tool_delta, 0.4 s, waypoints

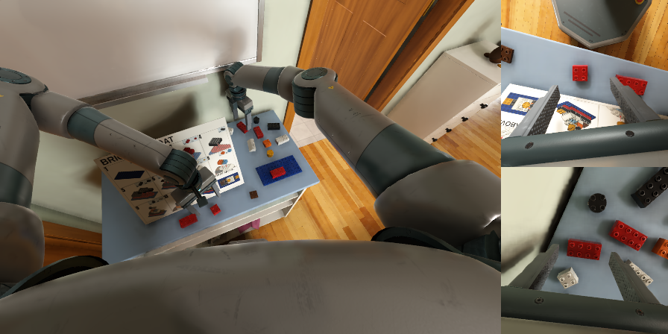R -41 671 633, 5 100 5, 66 1 -75, 88. L -159 646 207, 7 100 -3, -71 3 -71, 88. Base. Head -5 61. Camera 724, 0 87 49, 100 0 0

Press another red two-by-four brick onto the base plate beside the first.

R500500500 L477582512494500536500 B500500500
